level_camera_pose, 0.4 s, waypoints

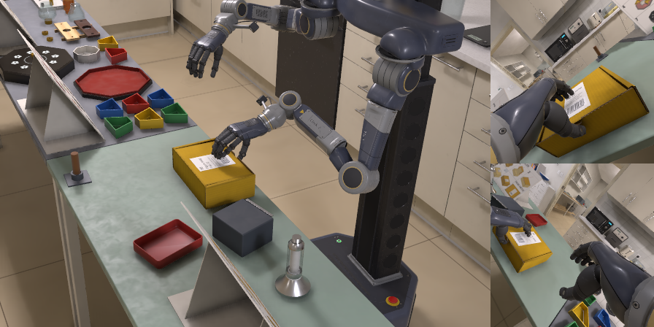R -100 883 1952, -18 94 -29, -50 -34 -79, 66, tips 15 7 124, 21 87 125, 4 87 126, -12 88 122, -28 90 109. L -26 1035 1714, -41 89 -21, 79 46 39, 72, tips 15 -3 125, 21 -90 125, 4 -90 125, -12 -91 122, -28 -92 108. Base. Camera 1118, 1 53 85, 100 -2 0
R475721738482594471450466421066t500500500i500500500m500500500r500500500l500500500 L493759678459589479579546539072t500500500i500500500m500500500r500500500l500500500 B500500500

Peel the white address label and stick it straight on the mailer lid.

R475721738482594471450466421065 L490756676461590481581543540071m500499500r500499500
